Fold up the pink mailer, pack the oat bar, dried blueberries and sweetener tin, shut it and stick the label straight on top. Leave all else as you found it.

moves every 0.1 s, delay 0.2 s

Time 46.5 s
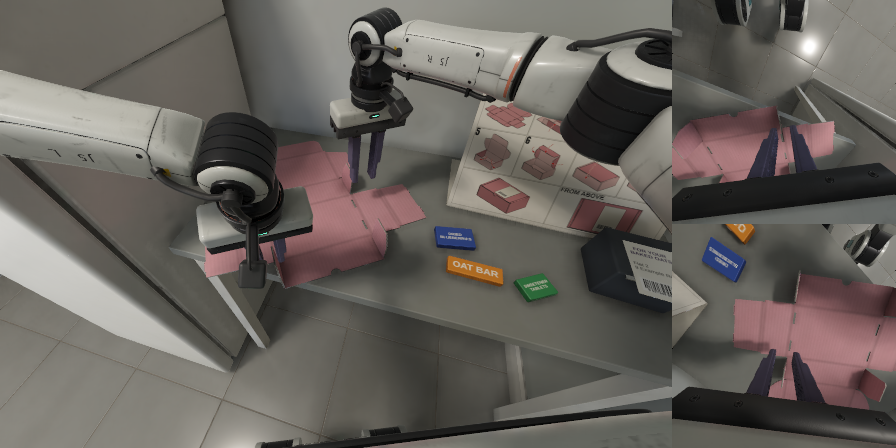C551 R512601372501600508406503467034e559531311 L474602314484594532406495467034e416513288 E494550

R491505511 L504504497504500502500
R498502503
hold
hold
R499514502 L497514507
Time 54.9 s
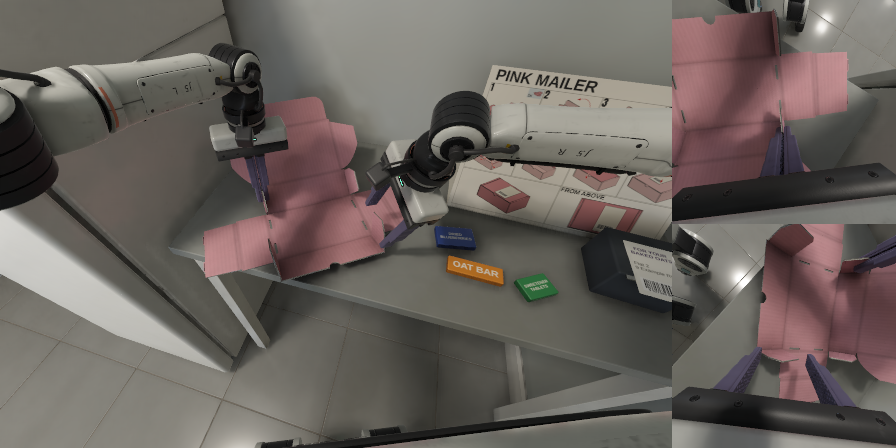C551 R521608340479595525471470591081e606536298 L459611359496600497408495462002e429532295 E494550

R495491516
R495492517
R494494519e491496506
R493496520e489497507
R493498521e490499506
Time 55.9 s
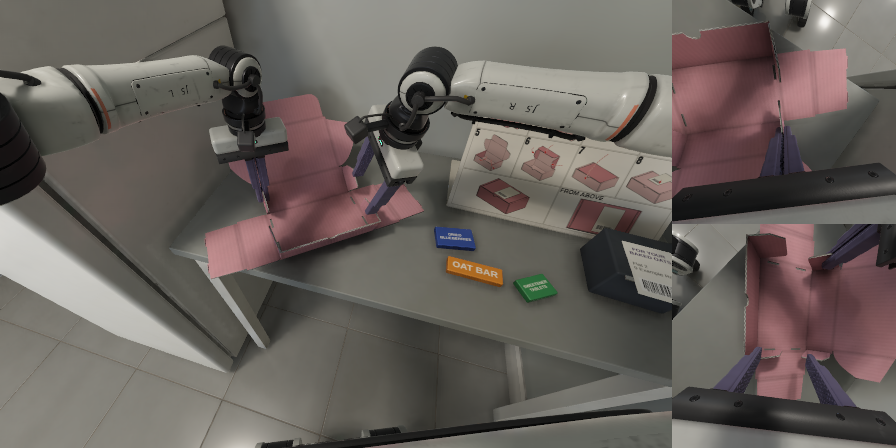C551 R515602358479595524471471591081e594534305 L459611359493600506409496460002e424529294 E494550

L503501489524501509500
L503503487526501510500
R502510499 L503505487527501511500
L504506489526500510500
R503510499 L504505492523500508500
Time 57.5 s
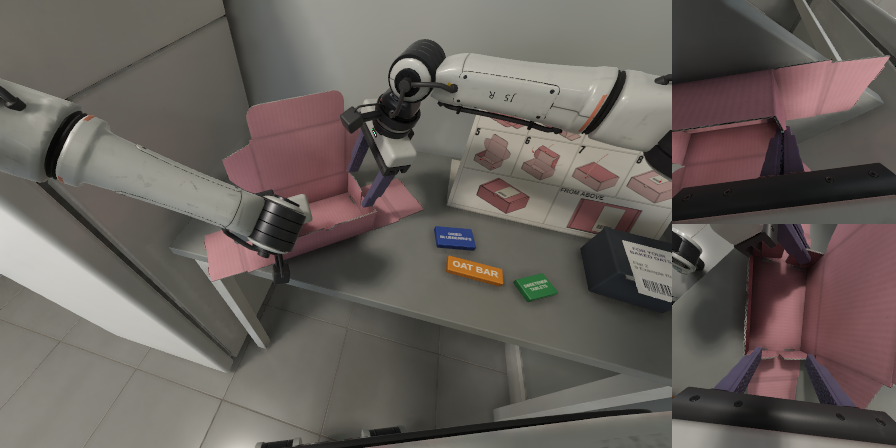C551 R513604363480597515463478591080e584535309 L462613351470567568409500459002e426520293 E494550

R502515498489497494500
R502512498494498497500
R502511499
hold
hold
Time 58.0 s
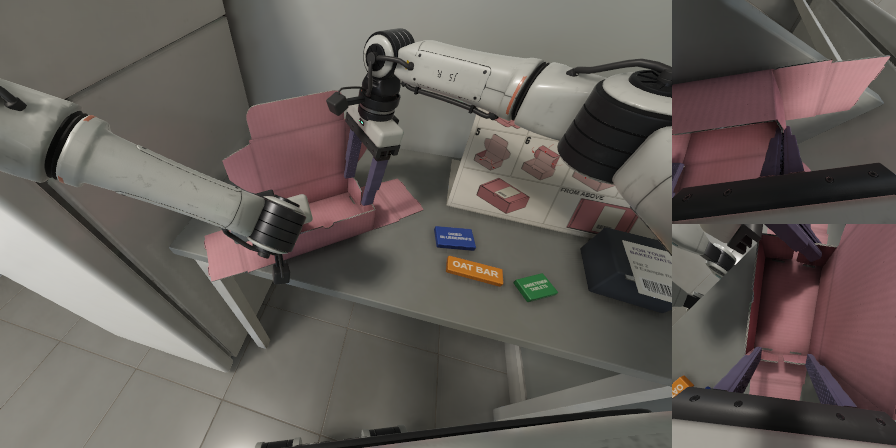C551 R512606363488599496459499591081e571536311 L462613351470567568409500459002e426520293 E494550

L501501501500500500524
hold
hold
hold
hold
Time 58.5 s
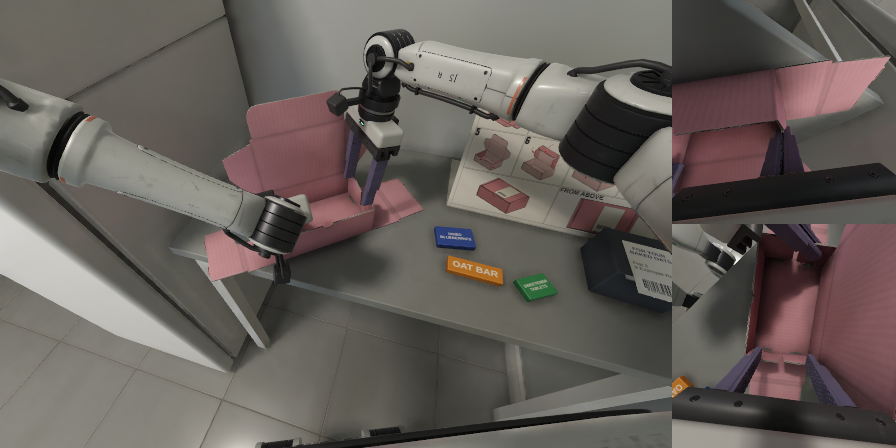C551 R512606363488599496459499591081e571536311 L462613351469567568409500459004e426520293 E494550

hold
L500491497496500498500
L502475490489500496500
L496469483481499495493
L484476477473497496500
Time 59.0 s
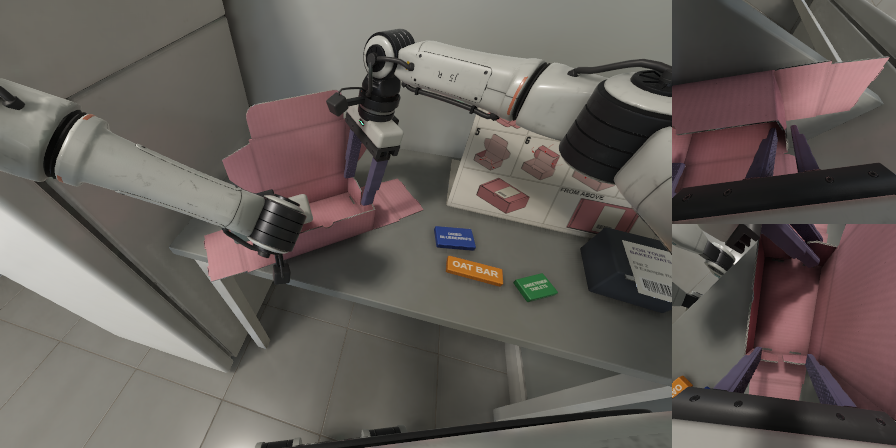C551 R512606363488599496459499591081e571536311 L462610349471570565409500459026e422515291 E494550

L472490474469496499483
L463503474468496502500
L459513475468495504492
L458518476470495504500
L461523479476496505500
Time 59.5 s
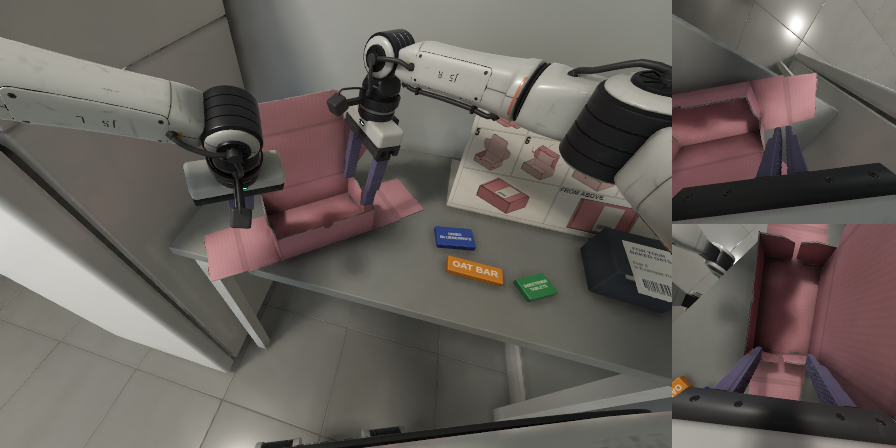C551 R512606363488599496459498591081e571536311 L450603336471593521411482458000e411511285 E494550

L466529484484497506500
L472531488489498506500
L477528491493498505500
L484519494496499503500
L493509498
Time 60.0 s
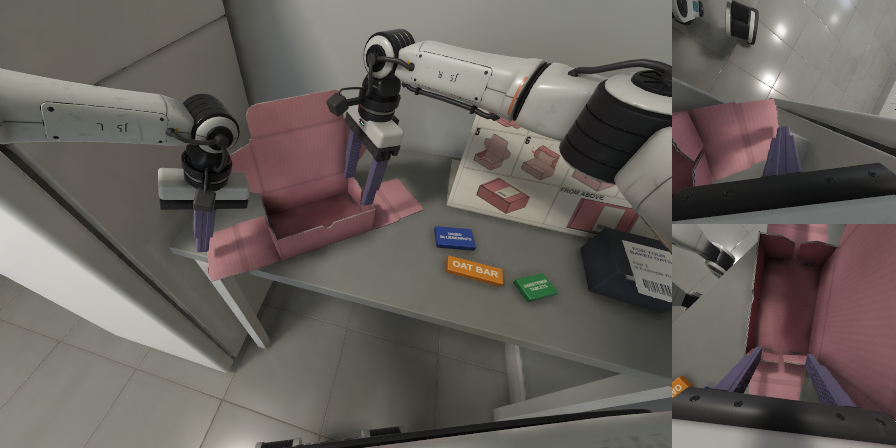C551 R512606363488599496459498591081e571536311 L432616326463592485416461462000e410522287 E494550

hold
L500500501
hold
hold
hold
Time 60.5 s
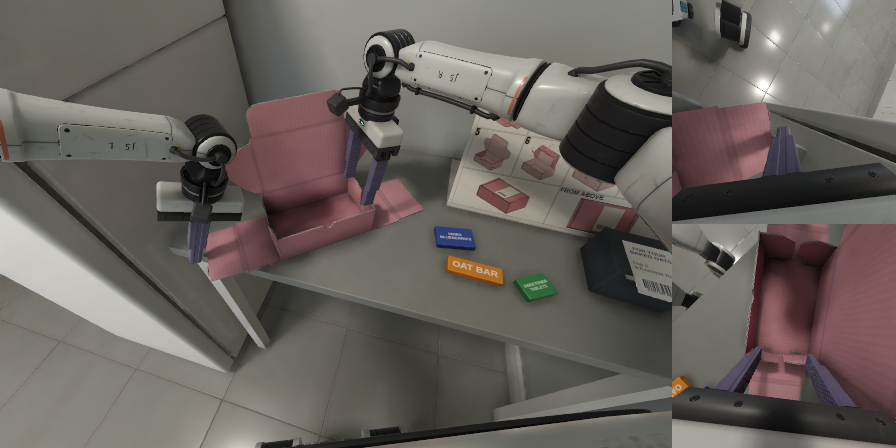C551 R512606363488599496459498591081e571536311 L429620324462591483417458463000e409523287 E494550

L501501502
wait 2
L500501501
hold
L501502501
L505506502
L508509503
L509506503
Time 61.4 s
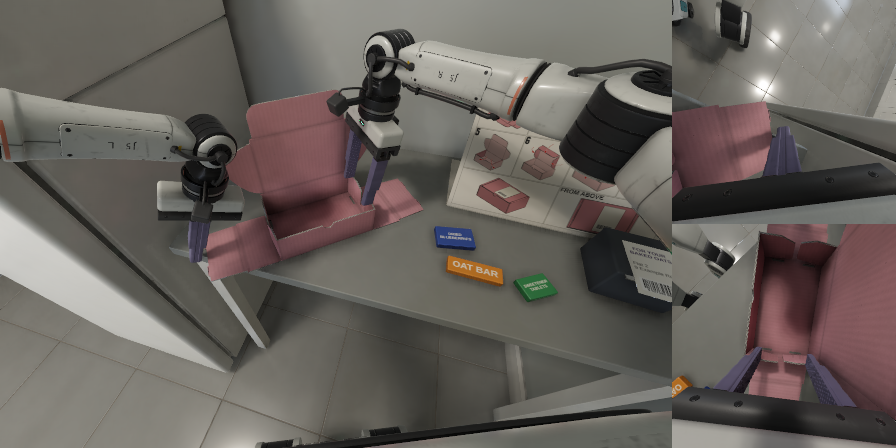C551 R512606363488599496459498591081e571536311 L429620325462591483417458463000e410524288 E494550

L507502503
L506500503
L504497502
L504491503500500499500
L505485503
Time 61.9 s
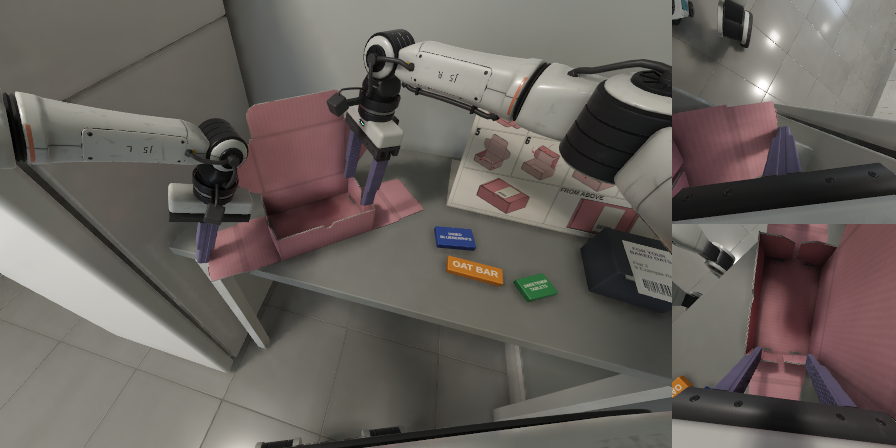C551 R512606363488599496459498591081e571536311 L432622326461590483418457463000e413525289 E494550

L507479504
L510474505501500497500
L514470507503500492500
L518470508505500487500e485479488
L521473510507500484500e479484485
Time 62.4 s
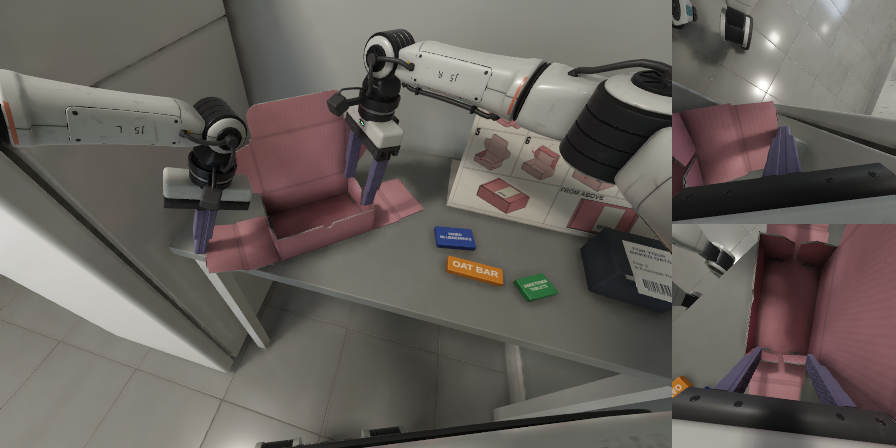C551 R512606363488599496459498591081e571536311 L434611327463591483417460462000e411519287 E494550

L523478511508500482500e476491484
L523483511507500483500
L518488508505500488500
L487500496499500501500
L456513483493500515500
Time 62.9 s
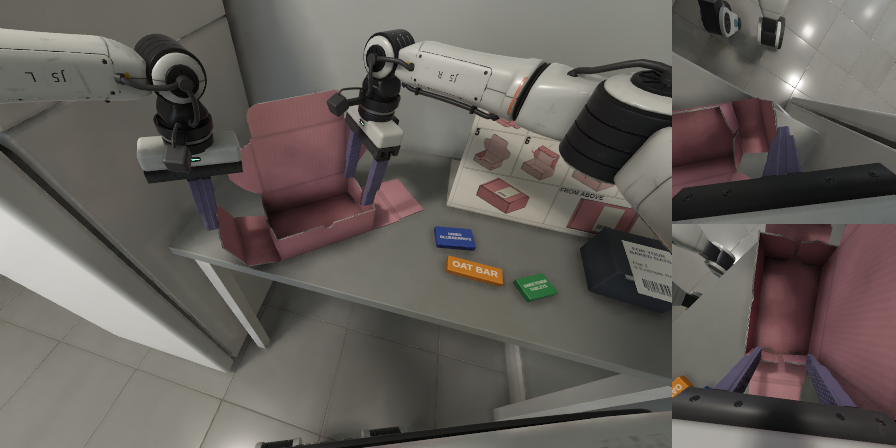C551 R512607363488599496459499591081e571536311 L445599331490599496409489459000e402514281 E494550

L455529482492500518500
L470542488494500514500
L485548494496500508500e511519512
L495543499499500503500
L506522503501500499500
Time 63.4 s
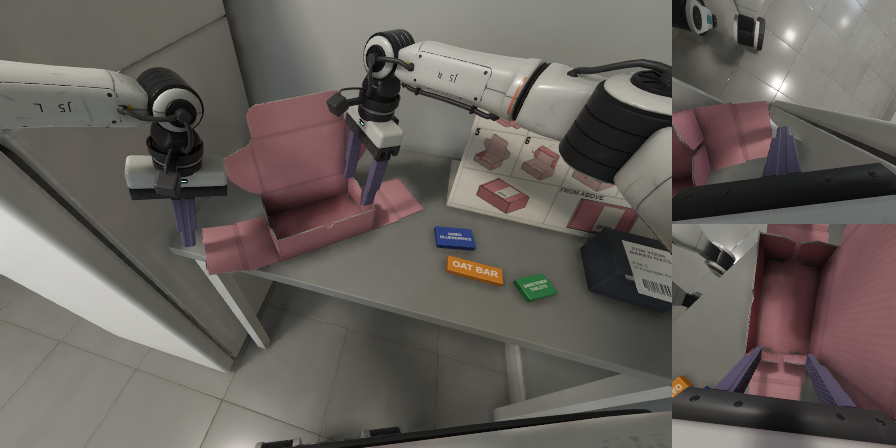C551 R512607363488599496459499591081e571536311 L429612324470595486414467461000e403520283 E494550

L512501506502500497500
L512488506501498494500
L510485505500496492500
R501511499498500499500 L514484507501495489500
L519485509502494486500
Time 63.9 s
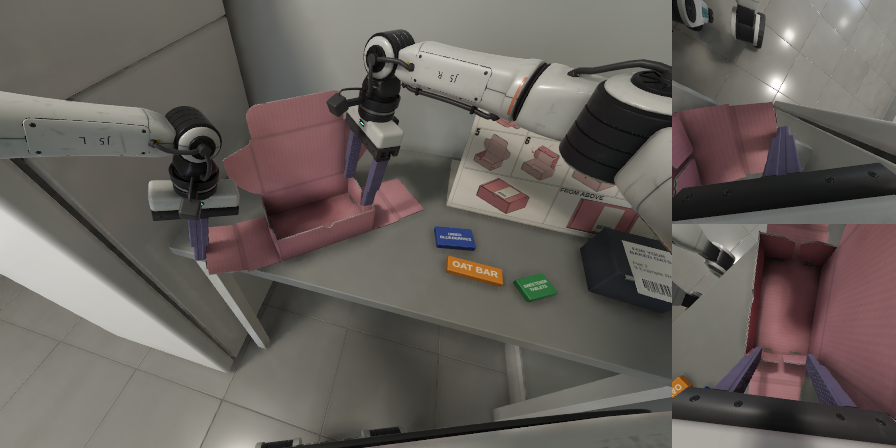C551 R512607363488599496459498591081e571536311 L432617326475596487413472459000e403521283 E494550

L522494510502494485500
L524502511501495487516
L525497511501497491500
L523487510501499495540
L522478509502499494530
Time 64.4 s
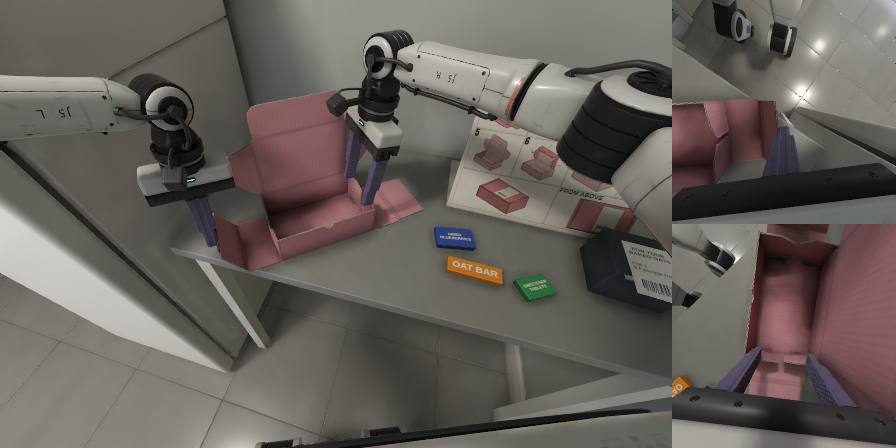C551 R512607364489599496459499591081e571536311 L442612330498599488413493450001e400523282 E494550

L522479509502498491532
L522487508501496488500
L524495509502496485506
L526504510504498482500e489513495
L528510512506499482495e489514494
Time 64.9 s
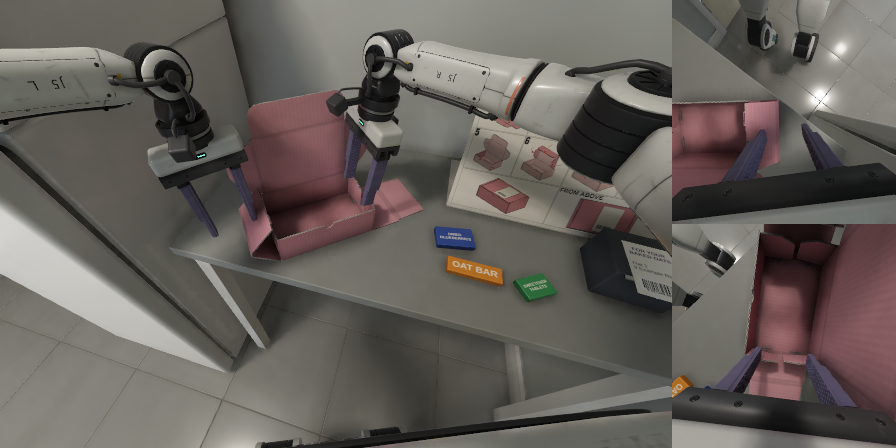C551 R512607364489599496459499591081e570536311 L454602334515598491416508447068e399523281 E494550

L526510512507501488500e495513498
L522508512507503494488e502507502
L520506511506503499500e509503507
L518506510505503504500e515499510
L511508507504504509500e520493512
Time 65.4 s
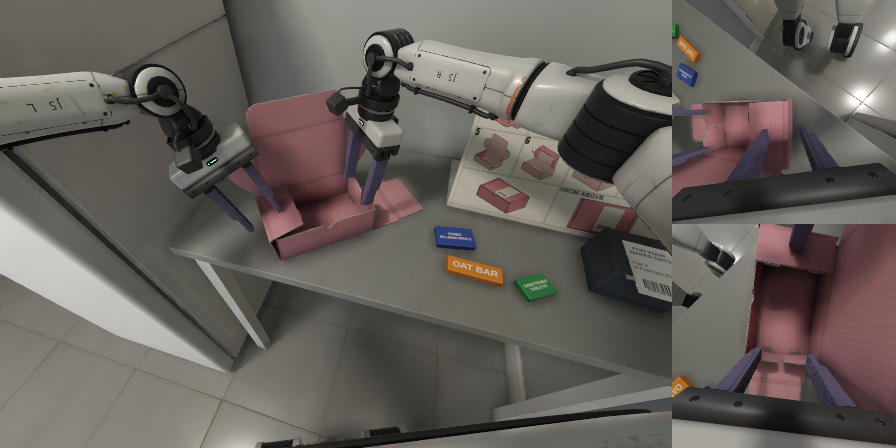C551 R512606364489599496459499591081e571536311 L467605340536593503419532451056e399527281 E494550

L503511505503504513491
L498515503501504515500
L497518503500504515493
L496520502498502513500
L496521501497500510488
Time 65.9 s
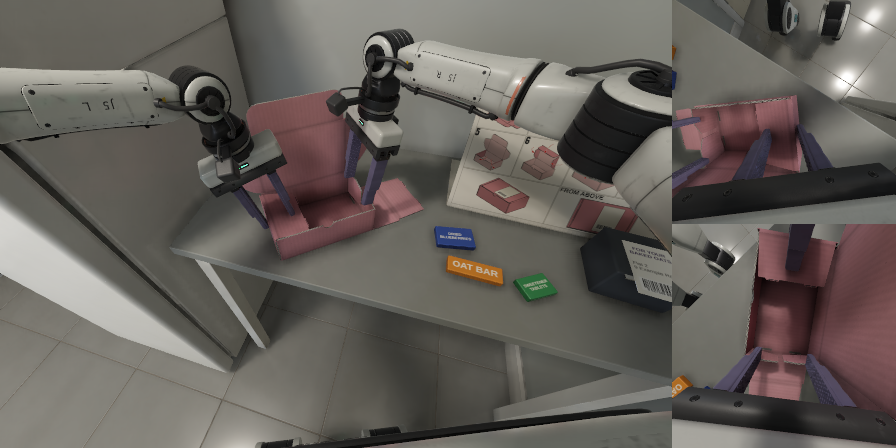C551 R512606364489599496459499591081e570536311 L470610343516599505411517458044e411524288 E494550

L495518499497500508500
L498517500498500505496
L498516500498500502500
L498513499499500500471
L494508498
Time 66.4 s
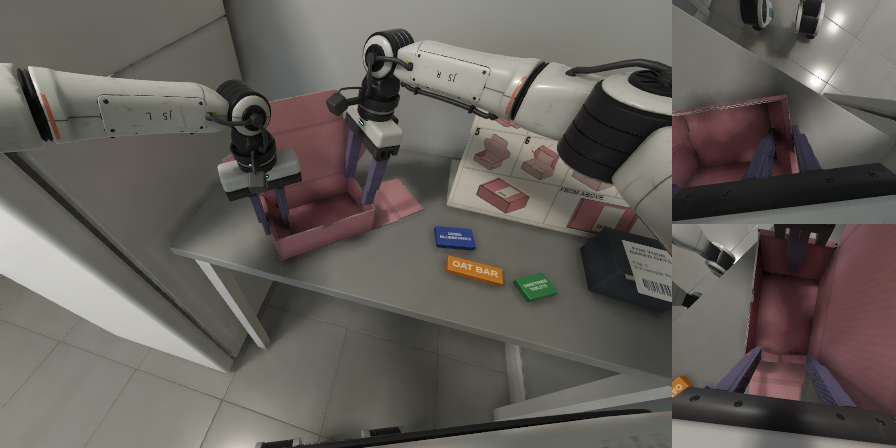C551 R512606364489599496459499591081e570536311 L468617342500600501409500459029e418526292 E494550

L492507497499500501500
L492506497
L493505498
L493503498
L493502498
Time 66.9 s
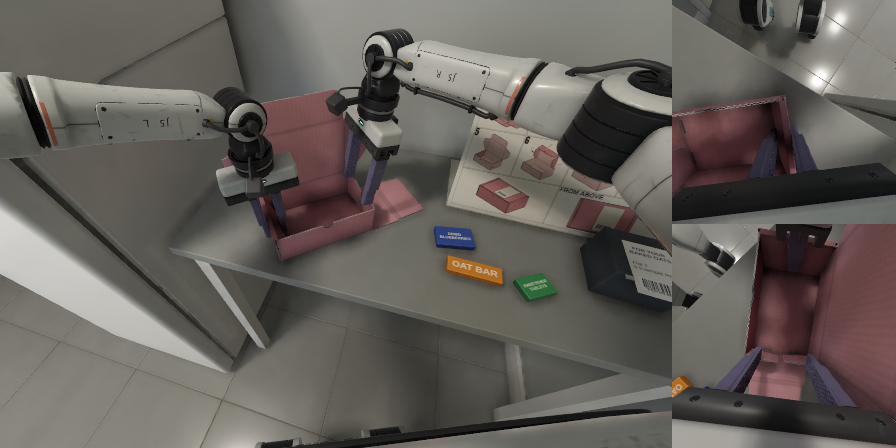C551 R512606363488599496459499591081e570536311 L468618342502600501409503459023e416526291 E494550

hold
hold
hold
hold
hold
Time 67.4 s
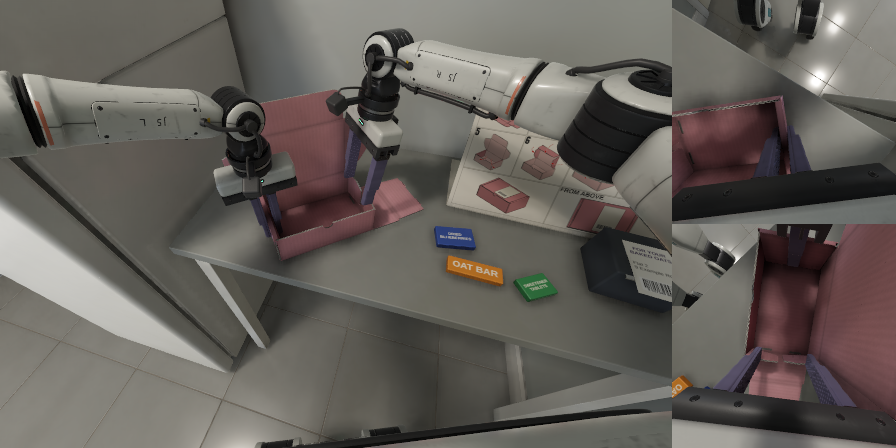C551 R512606364489599496459499591081e570536311 L466618341501600501409501459009e416526291 E494550

L497500500497500506507
L495497499495500512510
L495499498494500514500
R501511498 L496503499495500512524
L498502500498500503500
